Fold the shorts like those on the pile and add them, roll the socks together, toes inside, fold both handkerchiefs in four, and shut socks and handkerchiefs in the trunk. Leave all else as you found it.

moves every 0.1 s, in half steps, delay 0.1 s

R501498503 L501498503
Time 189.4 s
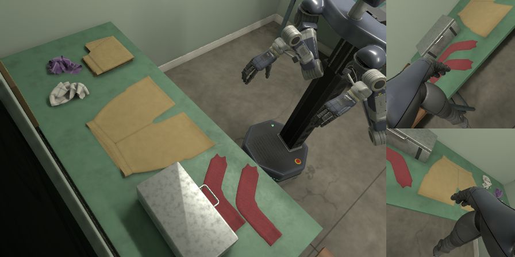C553 R594718492500600500408500461096t515488623i521606624m504606625r487607622l472604602e670720519 L662720440500600500592500538096t515512623i521394624m504394625r487393622l472396602e731728429

B501498501
B505494502
B510489504
B516483507
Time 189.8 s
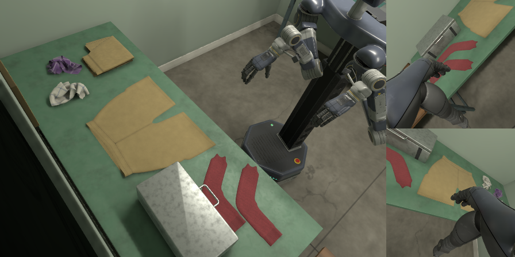C553 R593718492500600500408500461096t515488623i521606624m504606625r487607622l472604602e669720519 L661720441500600500592500539096t515512623i521394624m504394625r487393622l472396602e730728429

B520476509
B525471511
B529467513
R502500504 B533463515
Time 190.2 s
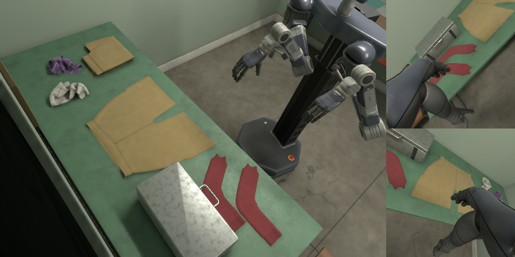C553 R581718495500600500409500458096t515488623i521606624m504606625r487607622l472604602e658720524 L651720446500600500591500541096t515512623i521394624m504394625r487393622l472396602e721728435

B536459517
B539455518
B542452519
B544450520
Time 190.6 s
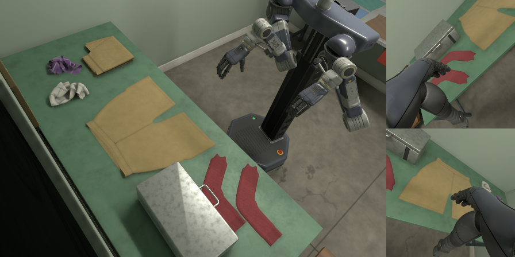C553 R562718499500600500411500454096t515488623i521606624m504606625r487607622l472604602e638720532 L634720454500600500589500546096t515512623i521394624m504394625r487393622l472396602e705728447

B546449521
B547448521
B547447521
B546447521
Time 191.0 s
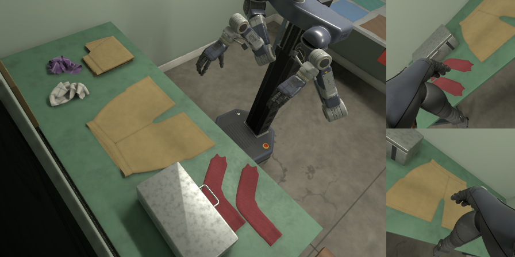C553 R537718503500600500415500448096t515488623i521606624m504606625r487607622l472604602e612720540 L612720462500600500586500552096t515512623i521394624m504394625r487393622l472396602e684728459

B546448521
B545450520
B543452519
B540454518
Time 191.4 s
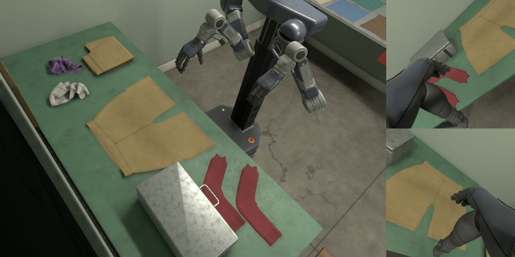C553 R513718505500600500418500443096t515488623i521606624m504606625r487607622l472604602e585720547 L591720469500600500582500557096t515512623i521394624m504394625r487393622l472396602e663728471

B537457517
B534461516
B531466514
B526470512
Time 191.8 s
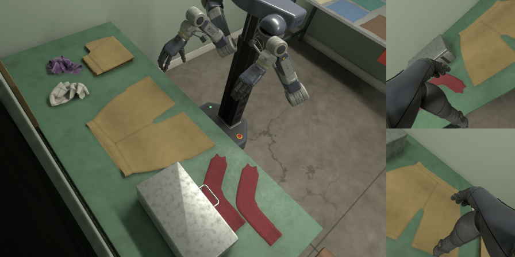C553 R493718506500600500421500439096t515488623i521606624m504606625r487607622l472604602e562720551 L573720474500600500579500561096t515512623i521394624m504394625r487393622l472396602e644728480

B521475509
B517480507
B512486506
B507492504
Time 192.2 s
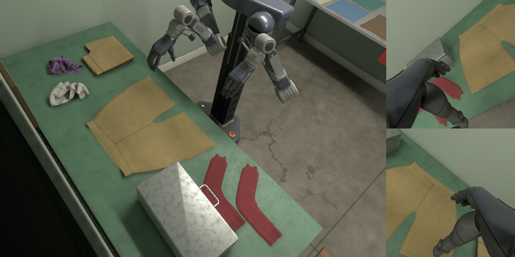C553 R482718506500600500423500437096t515488623i521606624m504606625r487607622l472604602e549720553 L562720476500600500577500563096t515512623i521394624m504394625r487393622l472396602e632728485

hold
hold
hold
hold
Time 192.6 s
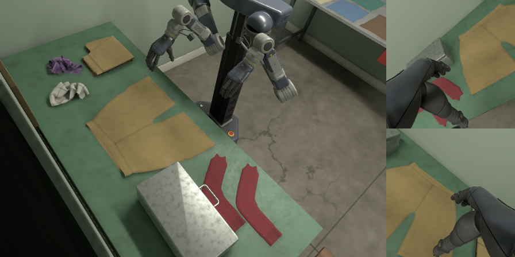C553 R482718506500600500423500436096t515488623i521606624m504606625r487607622l472604602e546720554 L562720476500600500577500564096t515512623i521394624m504394625r487393622l472396602e631728486

hold
hold
hold
hold
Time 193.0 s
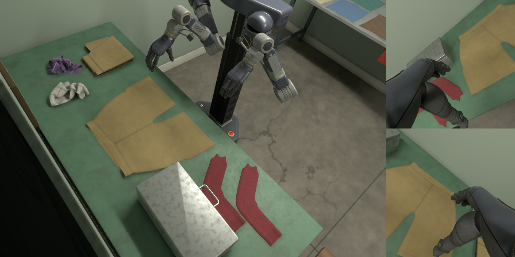C553 R481718506500600500423500436096t515488623i521606624m504606625r487607622l472604602e546720554 L561720476500600500577500564096t515512623i521394624m504394625r487393622l472396602e630728485

hold
E488511
E461534
R498500504 E430561
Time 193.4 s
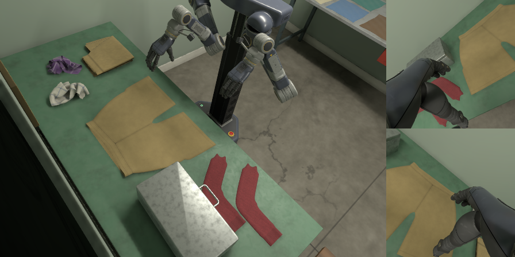C553 R482718506500600500423500436096t515488623i521606624m504606625r487607622l472604602e546720554 L562720476500600500577500564096t515512623i521394624m504394625r487393622l472396602e630728485

E409579
E408580
E429562
hold
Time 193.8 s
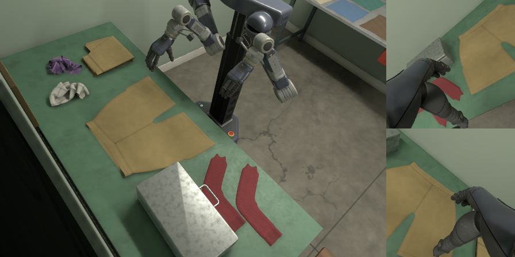C553 R481718506500600500423500436096t515488623i521606624m504606625r487607622l472604602e546720554 L562720476500600500577500564096t515512623i521394624m504394625r487393622l472396602e630728485

hold
hold
hold
hold
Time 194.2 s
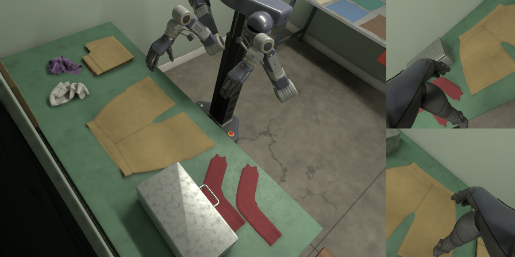C553 R481718506500600500423500436096t515488623i521606624m504606625r487607622l472604602e546720554 L562720476500600500577500564096t515512623i521394624m504394625r487393622l472396602e630728485

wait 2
R499498502
R496494500497498501500
R489488496497496503500e483502495
R483480489493494506500e473504493
R474474483493492508500e467502491
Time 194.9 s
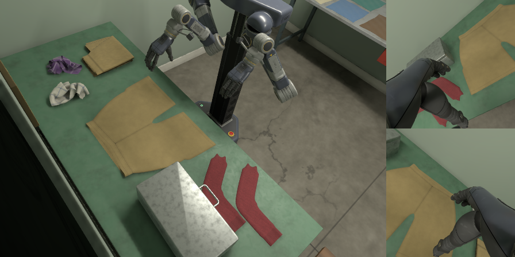C553 R480717505499600499424498435096t515488623i521606624m504606625r487607622l472604602e545720553 L562720476500600500577500564096t515512623i521394624m504394625r487393622l472396602e630728485

R468466478489490511500e457500489
R462460476488488513500e445504491
R457458474490486515500e437506492
R452458474489482517500e427506494
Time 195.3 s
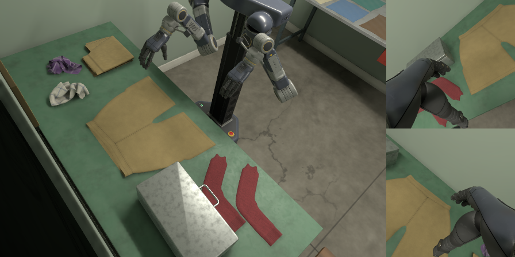C553 R473710499491599492430488430096t515488623i521606624m504606625r487607622l472604602e535721551 L562720476500600500577500564096t515512623i521394624m504394625r487393622l472396602e630728485

R450458475490480520500e420508500
R447460476492480520500e412506505
R445468480495478522500e405506511
R444478484498478521500e402506519
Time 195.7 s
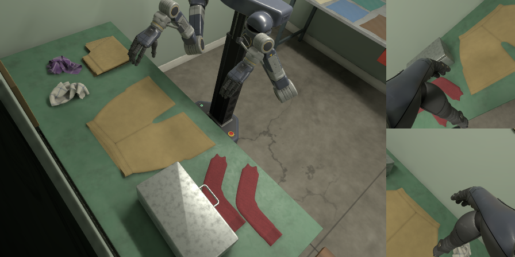C553 R461701493479596484443474422096t515488623i521606624m504606625r487607622l472604602e518722551 L562720476500600500577500564096t515512623i521394624m504394625r487393622l472396602e630728485

R440490489501478518500e400506529
R437502496505476515500e398506539
R434516504507478514500e399506548
R432532514511480509500e404506556
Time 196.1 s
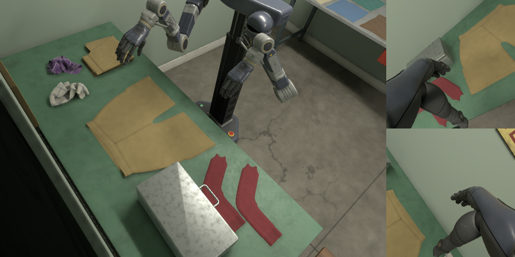C553 R448699489468593481462469413096t515488623i521606624m504606625r487607622l472604602e496723557 L562720476500600500577500564096t515512623i521394624m504394625r487393622l472396602e631728485

R430544524513480505500e407504564
R428556534515482500500e414504573
R428564544515486495500e421502578
R428570555513488490500e430502582
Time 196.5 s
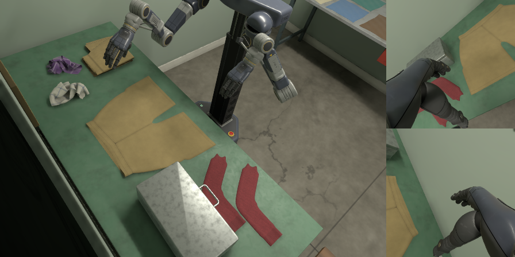C553 R432708494467593487476478405096t515488623i521606624m504606625r487607622l472604602e475724571 L562720476500600500577500564096t515512623i521394624m504394625r487393622l472396602e631728485

R431574565512492487500e440502586
R434576573510496485500e449500585
R441574578509498482500e458500582
R446570580507500481500e467498577
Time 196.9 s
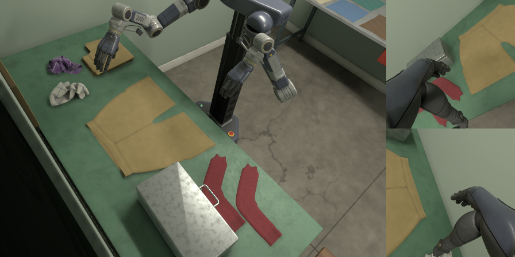C553 R417725507475597495481490402096t515488623i521606624m504606625r487607622l472604602e462724589 L562720476500600500577500564096t515512623i521394624m504394625r487393622l472396602e631728486

R453564578506502481500e475498574
R460558577503504482500e481500568
R467550571502504484500e487498559
R473542562502504486500e492498551
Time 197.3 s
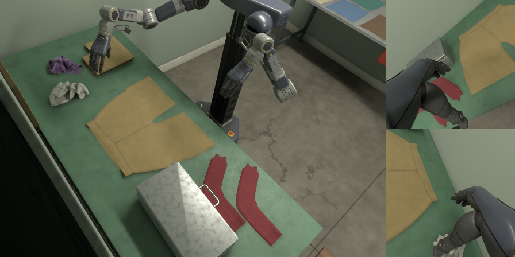C553 R407740524489599499478497402096t515488623i521606624m504606625r487607622l472604602e456724606 L562720476500600500577500564096t515512623i521394624m504394625r487393622l472396602e631728485

R478532554500506489500e494498541
R485526543499506491500e494498530
R490516530500504494500e496498520
R495508517e498498510
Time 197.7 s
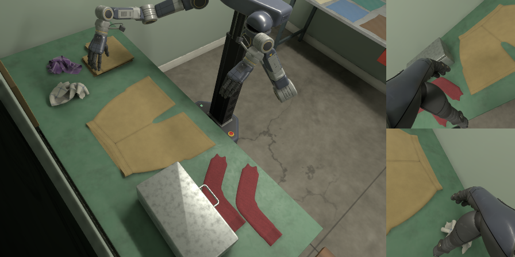C553 R402748536498600500474500403096t515488623i521606624m504606625r487607622l472604602e455724616 L562720477500600500577500564096t515512623i521394624m504394625r487393622l472396602e631728486

hold
hold
hold
hold
hold
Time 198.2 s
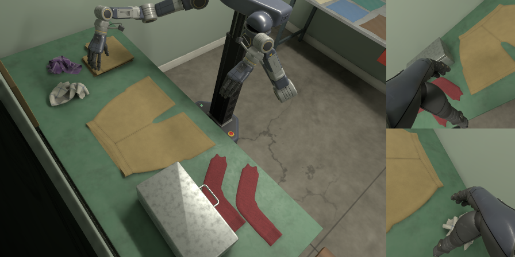C553 R402749538500600500474500404096t515488623i521606624m504606625r487607622l472604602e455724617 L562720476500600500577500564096t515512623i521394624m504394625r487393622l472396602e631728485

R503496503
hold
R503498503
hold
hold
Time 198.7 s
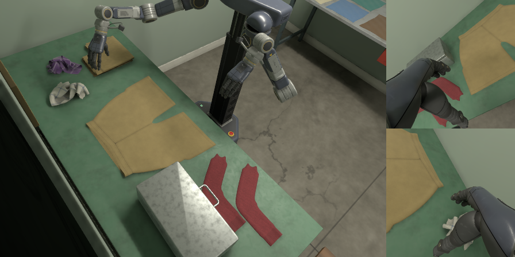C553 R402749538499600500474500404096t515488623i521606624m504606625r487607622l472604602e455724618 L562720476500600500577500564096t515512623i521394624m504394625r487393622l472396602e631728485

hold
L501500503
L503504503501500498500
L506510502503500497500
L507516503505500498500
L509520504508498497500e512508513
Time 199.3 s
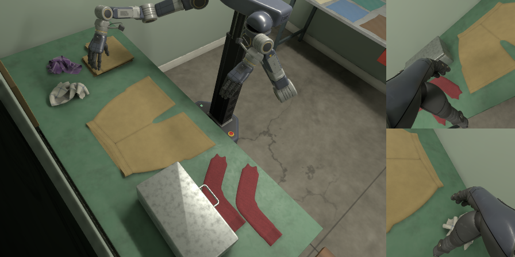C553 R402749538500600500474500404096t515488623i521606624m504606625r487607622l472604602e455724618 L562721477502600502577497564096t515512623i521394624m504394625r487393622l472396602e631729486

L511526504510498496500e517508517
L515532506510500496500e514512523
L516536509513500494500e516516526
L515540510515498495500e517516528
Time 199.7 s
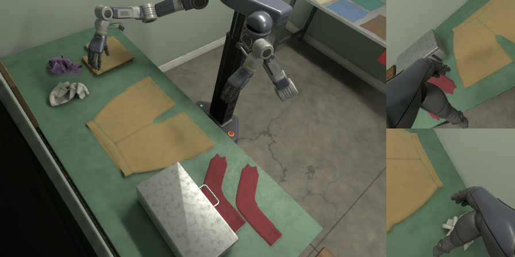C553 R402749538500600500474500404096t515488623i521606624m504606625r487607622l472604602e455724618 L565728478505599510576490564096t515512623i521394624m504394625r487393622l472396602e634731490

L516544513517500494500e518518531
L517550517519500495500e516522536
L517552522519500495500e516524541
L517554526520500497500e514524545
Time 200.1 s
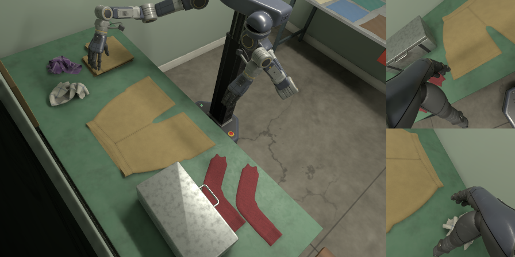C553 R402749538500600500474500404096t515488623i521606624m504606625r487607622l472604602e455724618 L568738481509597524575478562096t515512623i521394624m504394625r487393622l472396602e638736498

L515556532522500498500e513526548
L511558537526502500500e510526551
L507558542527502502500e506526554
L502558548526504504500e503528557
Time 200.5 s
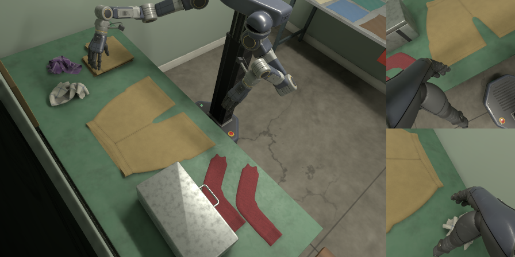C553 R402749538499600500474500404096t515488623i521606624m504606625r487607622l472604602e455724618 L571751489510591541576466556096t515512623i521394624m504394625r487393622l472396602e641741509

L498554553526504506500e500528558
L492550557527504509500e496528559
L484546561527504513500e489530560
L476542564526506515500e482530560
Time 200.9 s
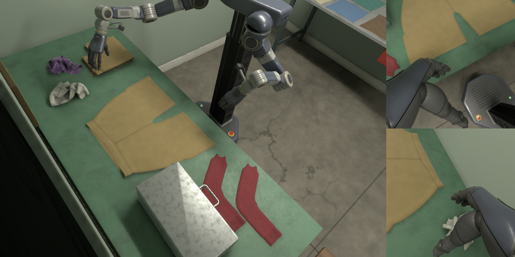C553 R402749538500600500474500404096t515488623i521606624m504606625r487607622l472604602e455724618 L569762501507581559579460546096t515512623i521394624m504394625r487393622l472396602e641748522

L468536565525506519500
L459528565522508520500
L452520565521508523500e466530551
L444510564519508527500e458530552
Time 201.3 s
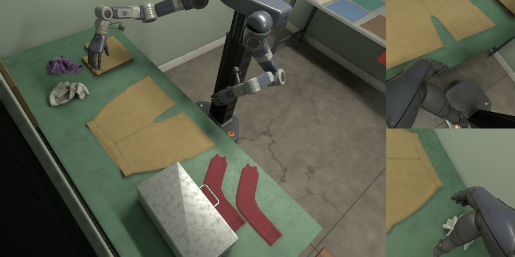C553 R402749538499600500474500404096t515488623i521606624m504606625r487607622l472604602e455724618 L561769516500569573587464534096t515512623i521394624m504394625r487393622l472396602e636754535

L437502559517508528500e451528547
L433492555513510531500e448526539
L429484549510510534500e446528532
L425476541507508535500e442526526
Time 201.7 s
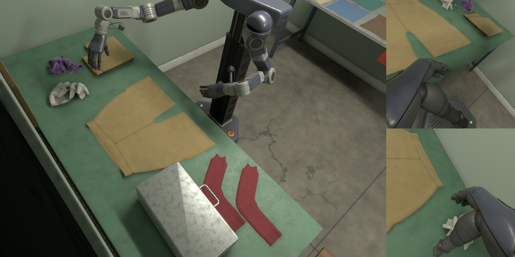C553 R402749538500600500474500404096t515488623i521606624m504606625r487607622l472604602e455724618 L546769529491558581595482524096t515512623i521394624m504394625r487393622l472396602e626760546

L426470535504510534500e439524518
L426462528498510536500e437520511
L428458523497510535500e438518503
L432454518492510536500e439518495
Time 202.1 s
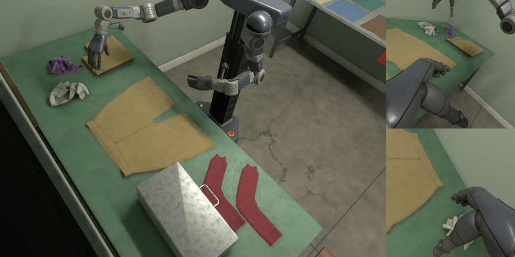C553 R402749538500600500474500404096t515488623i521606624m504606625r487607622l472604602e455724618 L529761536483554583598507516096t515512623i521394624m504394625r487393622l472396602e613765550

L436450513488510534500e442516488
L441450508485508533500e444512479
L446452506484508530500e448510473
L452454502480510529500
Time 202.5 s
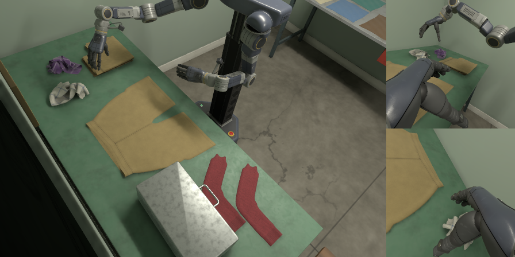C553 R402749538500600500474500404096t515488623i521606624m504606625r487607622l472604602e455724618 L514751539475556579594533507096t515512623i521394624m504394625r487393622l472396602e600769548

L457458500476510527500
L462464498475508524500e466500456
L469470496475508520500e473498450
L473476491473508519500e477496444
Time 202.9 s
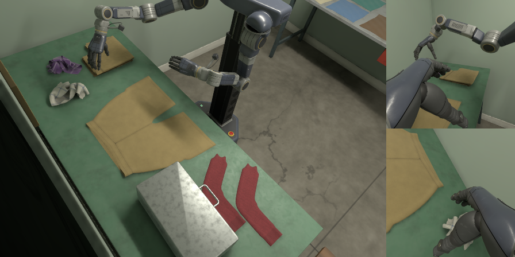C553 R402749538500600500474500404096t515488623i521606624m504606625r487607622l472604602e455724618 L505743538469564570587550493096t515512623i521394624m504394625r487393622l472396602e591770539

L477484493472508515500e482494443
L482492491471508512500e488492444
L487498490472508510500e495490444
L492504488472508506500e500488446
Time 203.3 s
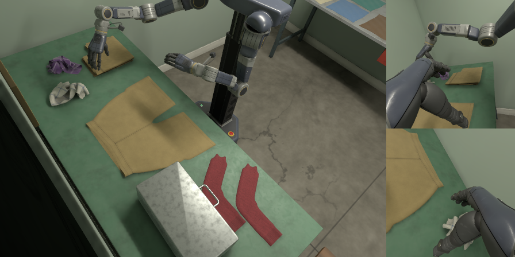C553 R402749538500600500474500404096t515488623i521606624m504606625r487607622l472604602e455724618 L499741536466575557580555475096t515512623i521394624m504394625r487393622l472396602e587769527

L494510487473506504500e505486446
L498516484474506500500e510484448
L502522484477506499500e513484451
L505526483477506499500e518482455
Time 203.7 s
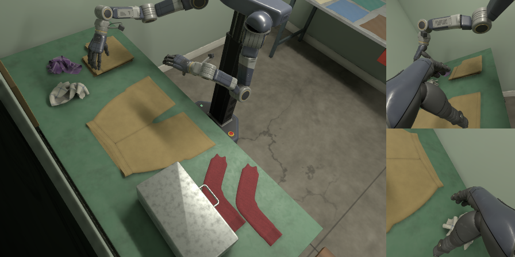C553 R402749538500600500474500404096t515488623i521606624m504606625r487607622l472604602e455724618 L498744532467584543577550461096t515512623i521394624m504394625r487393622l472396602e588766515

L507528481477506497500e520482456
L510530480481506494500e520482461
L514532482483504493500e520482465
L516530483483504493500e522482468
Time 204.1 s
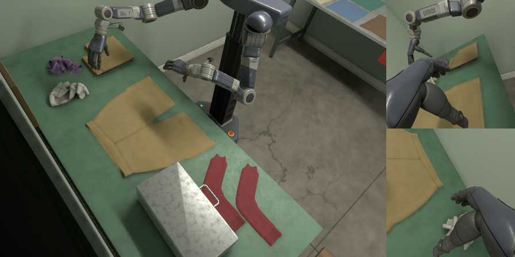C553 R402749538500600500474500404096t515488623i521606624m504606625r487607622l472604602e455724618 L499751527472591530577541450096t515512623i521394624m504394625r487393622l472396602e592762506

L516530483483504493500e521482470
L516530483485502494500e521484474
L517528483490502494500e520486478
L517524485491502494500e516486481
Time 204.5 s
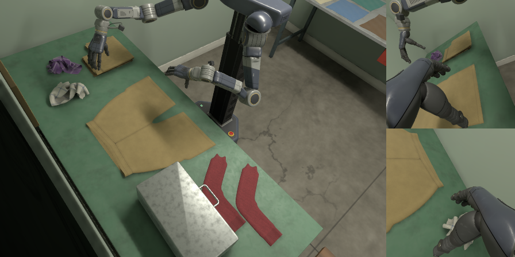C553 R402749538500600500474500404096t515488623i521606624m504606625r487607622l472604602e455724618 L502758523477595520577531444096t515512623i521394624m504394625r487393622l472396602e597758501

L513520488491502494500e515486484
L513518490493502495500e512488487
L512514492495502496500e508492490
L510510496497502497500e506494491
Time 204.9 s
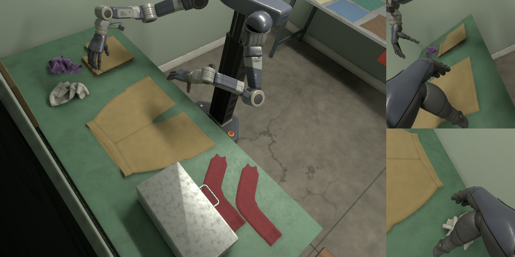C553 R402749538500600500474500404096t515488623i521606624m504606625r487607622l472604602e455724618 L505763520481597515577525441096t515512623i521394624m504394625r487393622l472396602e601756497

L507506499496500499500e503494493
L503502499498500499500e501496496
Le499498497
hold
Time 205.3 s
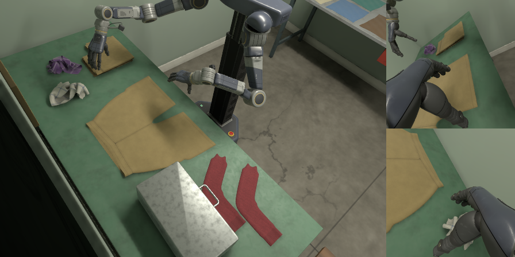C553 R402749538500600500474500404096t515488623i521606624m504606625r487607622l472604602e455724618 L506764519482597514577522441096t515512623i521394624m504394625r487393622l472396602e602755496

L504500501
hold
B502501503
B508504513
B516509528
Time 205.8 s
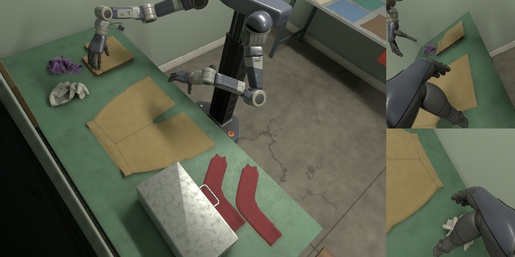C553 R402749537499600500474500403096t515488623i521606624m504606625r487607622l472604602e454724617 L507764518482597514578522441096t515512623i521394624m504394625r487393622l472396602e602755496

R501500492501500498500 B524514543
B530518554
R504500493 B535521563
B538523569
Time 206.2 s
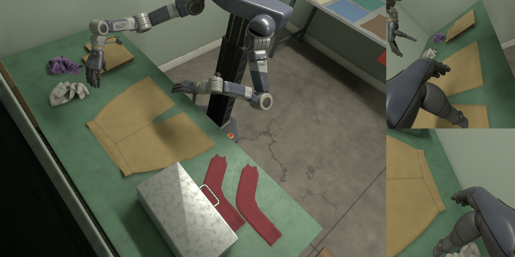C553 R407749501501600500488500401096t515488623i521606624m504606625r487607622l472604602e449724592 L513764497481597511585522452096t515512623i521394624m504394625r487393622l472396602e610755490

B539524572
B539524571
B537523568
B533521561
